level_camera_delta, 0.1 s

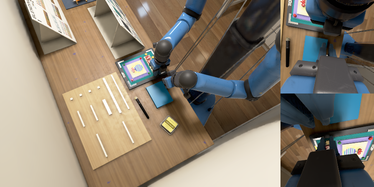R 158 991 546, 0 100 0, -89 0 -46, 17. L 197 942 473, -21 88 41, 89 0 46, 12. Base. Camera 1022, 6 92 39, 100 -6 0

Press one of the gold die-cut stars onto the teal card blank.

R500503500500500500496 B500500500
